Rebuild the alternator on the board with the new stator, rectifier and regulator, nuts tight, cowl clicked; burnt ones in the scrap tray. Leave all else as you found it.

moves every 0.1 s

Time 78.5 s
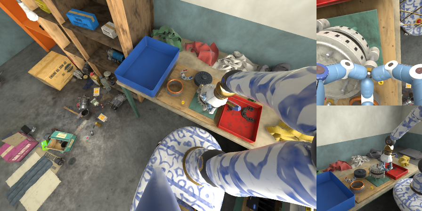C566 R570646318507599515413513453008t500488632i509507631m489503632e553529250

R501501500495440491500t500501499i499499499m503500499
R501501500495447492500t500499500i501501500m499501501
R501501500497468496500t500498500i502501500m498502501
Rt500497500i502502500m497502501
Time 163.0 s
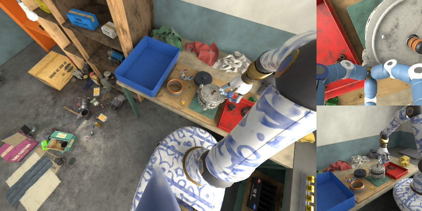C566 R596645330494600502471497596007t500488632i510506633m491508632e559535277

R501501499503440499500t500510493i484492487m511490490
R501501499503439499500
R501501499503439499500
R501501499503439498500
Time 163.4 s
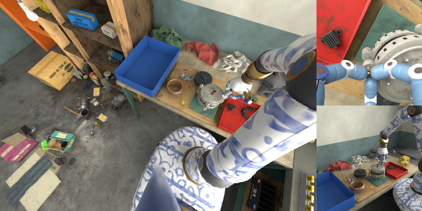C566 R596645330495600501408495540007t500488632i510506633m491508632e562535275

R501501499503439499500t500505497i491495494m507494495
R501501499503439499500t500501500i499499500m501499500e503500498
R501501499503450499500t500499500i501500500m500501500
R501502500502473499500t500498500i502501500m499501500
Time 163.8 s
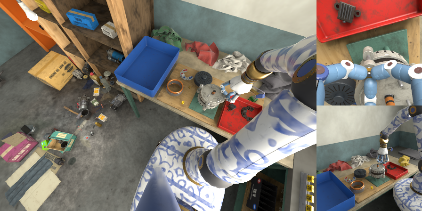C566 R596645330495600501406496467008t500488632i510506633m490508632e563535274

R501502500501491500500t500497500i503501500m498501500
Rt500497500i503502500m497502500
Rt500495500i506504500m494503500
Rt500495500i505503500m493502500
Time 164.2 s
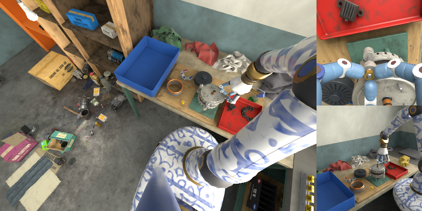C566 R596646330495600502407496464018t500483632i515509633m486510632e564535274

Rm496500500
R500499500499509500500
R500498500498530500500
R500499500498548501500t500500501
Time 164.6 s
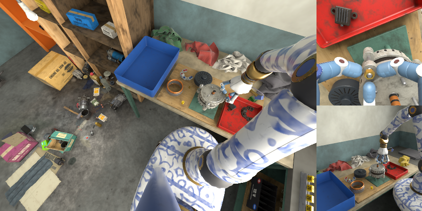C566 R596645330495600501400496491023t500480632i517510633m483510632e563535274

R500500500498554501500
R500501500497555501500
R500501500497555501500
R500500500497555501500
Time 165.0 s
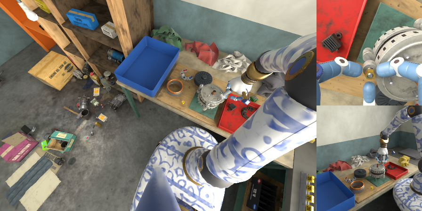C566 R596646330495600502425495566023t500481633i517510633m483510632e562535275

R500498500497555501500
R500498500497555501500e492500505
R500499500497555501500
R500500500497555501500
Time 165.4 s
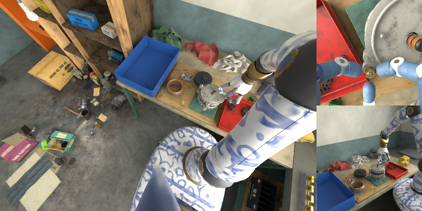C566 R596646330494600502496498600023t500481633i517510633m483510632e559535277

R500500500497555501500
R500500500497555501500t500505500i496497500m504498501
R500501500497555501500
R500502500497555501500t500505500i496497500m504498500e491503507
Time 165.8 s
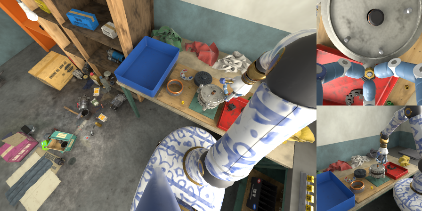C566 R596646330494600502569503572016t500485633i514508633m486508633e556536279

R500501499497555501500t500504500i495497500m505497500
R500500500498534501500t500504500i495498500m505497500
R500500500500491500500t500499500i499500500m505497500
R501500500502457499500m502498499
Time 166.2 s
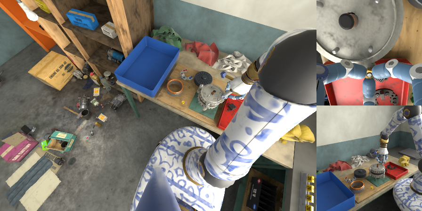C566 R596646330494600501583504556010t500486633i512507634m489506634e554536280

R500500500504444499500t500503498i496497497m503499497
R500500500504442499500t500506497i493496495m506498495
R499500499503442499500t500507496i491494494m508497494
R500500499503442499500
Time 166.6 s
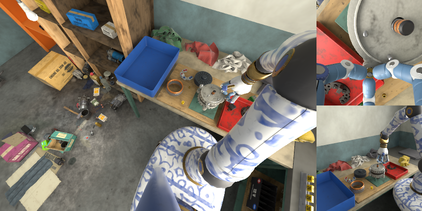C566 R596646330494600502513499599009t500488632i511508633m489506633e558535277

R500500500503442499500t500505497m508495494e504500498
R500500500503442499500
R499500499503442499500
R500500499504442500500
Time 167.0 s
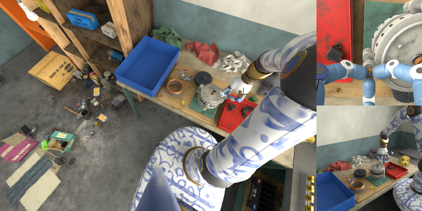C566 R596645330495600501434495575008t500488632i511506633m490506633e560535276

R500501499503442500500
R500501500502442498500i492496495m507496495
R499501500501443495500
R499501500500454495500
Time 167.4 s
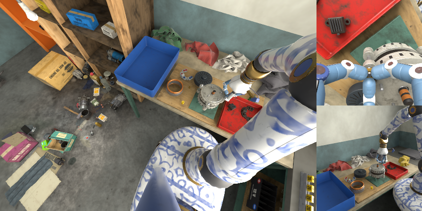C566 R596645330498600500400498502007t500489632i510506633m490506633e563535274

R500499499500475497500
R500496499
R500491499t500503498i493498495
R500491500t500504498i493497495
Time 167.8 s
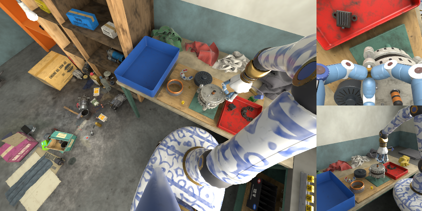C566 R596643329500600500401500489007t500488632i510506633m489506633e562534272

R500495500t500503499i494499497m506496496
hold
Rt500503498i494499496
hold
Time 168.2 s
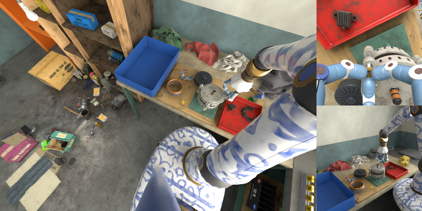C566 R596642329500600500401500489007t500488633i509507633m490505633e562534272

R495496502
R485487504500502500500i496497497
R471483508500507500500
R455487513500515500500
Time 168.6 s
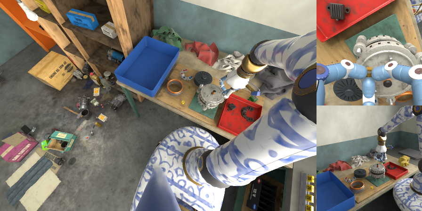C566 R587637332500600501400500497007t500488633i509507633m490505632e559533269

R444494516500520500500
R439498517500523500500t500505496i495496496
R438504517500525500500m507497495
R440514517500526501500t500506496i494495496m507496495e483505516
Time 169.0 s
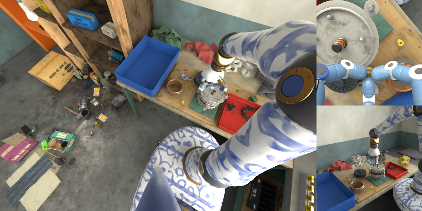C566 R561638339501600500405501530007t500488633i509507633m490505632e554532269

R448527515500526501500
R459542511500526501500
R474553507500525501500i494495495
R488557503501522500500
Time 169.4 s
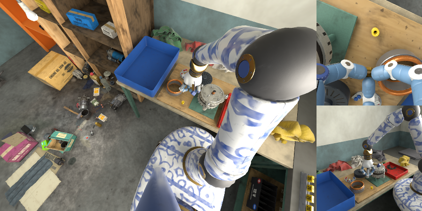C566 R546656343500600499422501562007t500488633i509507633m490505632e546537282

R497554501501518500500
R501546499501513501500
R502536499501507501500
R501525500501503500500
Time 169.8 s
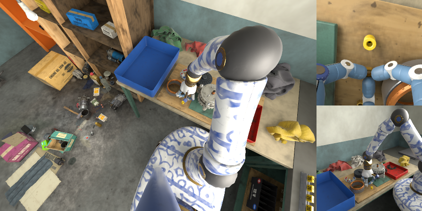C566 R546674343500600500433500574007t500488633i509507633m490505632e544545295

R500516500500501500500t500503497i497497497m504498497
Rt500501500i499500500m501500500
Rt500499500i501500500m499500500
Rt500498501i501501500m498501500
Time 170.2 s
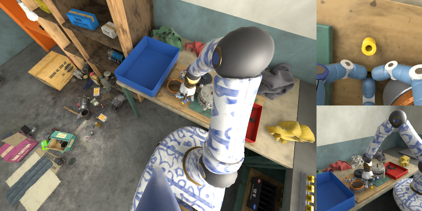C566 R546677343500600500433500574008t500487632i509507632m489505632e544547297

Rt500497501i502501500m497501500
Rt500496500i503502500m497502500
Rt500495500i505502500m496503500
hold
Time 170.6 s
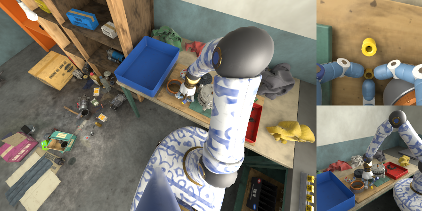C566 R546677343500600500433500574017t500482633i513509632m486508632e544547297

Rt500499499i503500500
hold
hold
R500498500i501500500
hold
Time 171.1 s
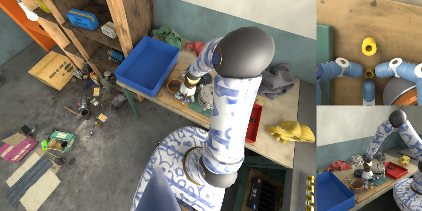C566 R546677343500600500433500574020t500482632i515509632m484509632e544547297

hold
hold
R500497500t500495500i505503500m496503500
R500493499t500489500i510505500m491506500
R500491499t500485503i513508503m487508503
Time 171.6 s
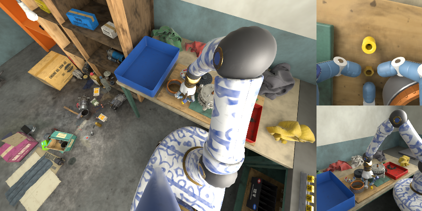C566 R546675343500600500433500574029t500477632i520511632m481511632e544546296

R501490500t500486508i515509510m485509510
R500489501t500485513i516509513m484509513
R500487500t500484510i516509510m484509510
R500485500500501500500t500482506i515508505m485509505
